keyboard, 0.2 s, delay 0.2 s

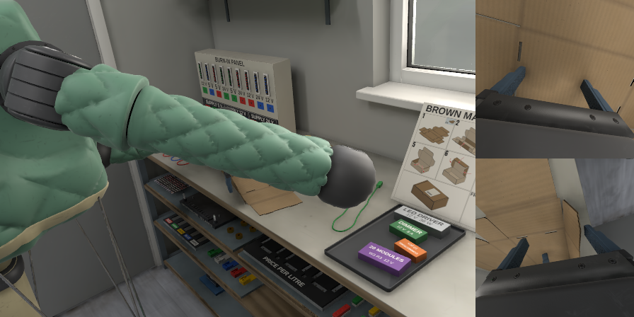R -56 641 1236, -5 94 33, -94 7 -32, 110. L -60 683 1446, 24 97 9, 34 0 -94, 109. Base. Camera 699, -6 41 91, 99 13 0

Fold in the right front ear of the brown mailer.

R> d27 w14 i1 j1
